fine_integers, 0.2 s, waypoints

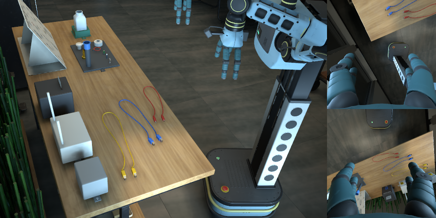R 495 34 1281, 0 0 -100, 0 100 0, 112, tips 19 -66 131, 19 66 131, -19 66 131, -19 -66 131. L 373 380 1265, 0 0 -100, 0 -100 0, 112, tips 19 66 131, 19 -66 131, -19 -66 131, -19 66 131. Base. Camera 668 1345 1863, -8 -77 -64, -100 4 7
49460,3357,128127,20,31403,18,11170,1857,-6584,13116,1857,6567,13123,-1857,6567,13123,-1857,-6568,13122,37270,38032,126503,-31410,8,-11,11170,1857,6607,13106,1857,-6614,13101,-1857,-6614,13101,-1857,6609,13104,0,0,0

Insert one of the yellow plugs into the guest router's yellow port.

49549,3413,128026,19,31422,-11,11170,1857,-6583,13116,1857,6567,13123,-1857,6567,13123,-1857,-6567,13123,37385,38099,126432,-31427,6,13,11170,1857,6607,13106,1857,-6614,13101,-1857,-6614,13101,-1857,6608,13104,2088,1589,287
